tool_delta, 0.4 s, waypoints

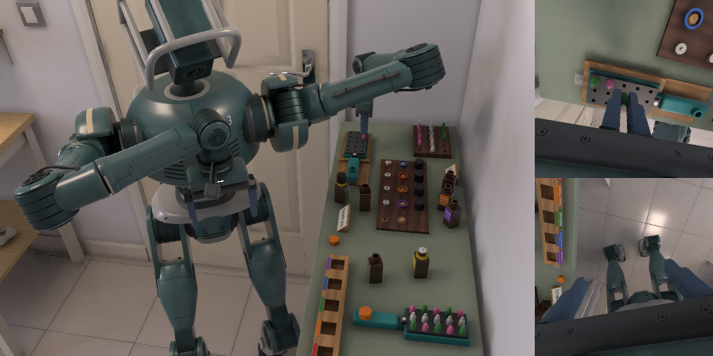R -141 710 799, 0 100 0, -97 0 -23, 110. L 224 868 1331, 0 100 1, -21 1 -98, 10. Base. Camera 952, -5 61 79, 100 7 0

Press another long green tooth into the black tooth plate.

L500500522500500501496 B500500500
